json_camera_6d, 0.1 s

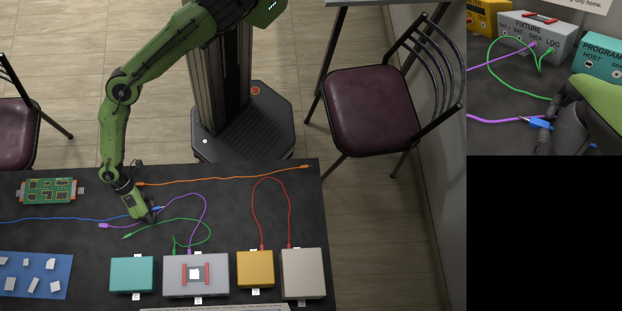R -264 183 1521, 40 27 88, 23 90 -38, 5, tips 18 34 106, 18 65 106, 6 43 74, -10 41 66. Base. Camera 1471, -2 -37 -93
{"arm": {"position": [-0.264, 0.183, 1.521], "rotation": [0.889, -0.349, -0.295, 0.228, 0.898, -0.376], "gripper": 0.005, "thumb": [0.018, 0.034, 0.106], "index": [0.018, 0.065, 0.106], "middle": [0.006, 0.043, 0.074], "ring": [-0.010, 0.041, 0.066]}, "base": [0.000, 0.000, 0.000]}

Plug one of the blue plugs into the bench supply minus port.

{"arm": {"position": [-0.266, 0.183, 1.523], "rotation": [0.891, -0.346, -0.293, 0.226, 0.900, -0.373], "gripper": 0.004, "thumb": [0.018, 0.036, 0.106], "index": [0.017, 0.066, 0.108], "middle": [0.006, 0.043, 0.074], "ring": [-0.010, 0.041, 0.067]}, "base": [0.000, 0.000, 0.000]}
